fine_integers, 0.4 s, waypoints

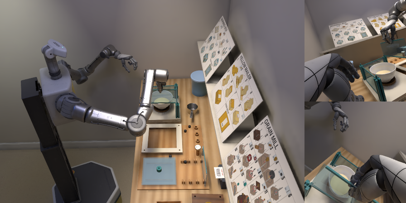R 671 -125 276, 2 5 -100, 37 93 5, 0, tips 17 42 134, 26 57 135, 7 58 135, -11 47 60. L 588 265 236, 19 -52 -83, -81 40 -44, 40, tips 14 -23 134, 26 -79 135, 7 -79 135, -11 -43 71. Base. Camera 139 -1576 1432, 24 74 -63, 93 -35 -6
67055,-12454,27646,5885,30788,813,0,1718,4210,13382,2625,5695,13514,740,5770,13482,-1070,4680,6039,58841,26463,23612,14265,-25487,8831,3994,1399,-2273,13414,2608,-7870,13547,698,-7905,13532,-1058,-4342,7110,0,0,0

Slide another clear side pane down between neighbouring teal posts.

66988,-12655,27620,5890,30785,811,38,1814,5786,12783,2393,4899,13217,659,5149,13163,-1068,4612,6073,58849,26483,23605,14265,-25487,8836,4005,1414,-2337,13425,2609,-7866,13545,693,-7880,13514,-1061,-4350,7080,1,1,-1
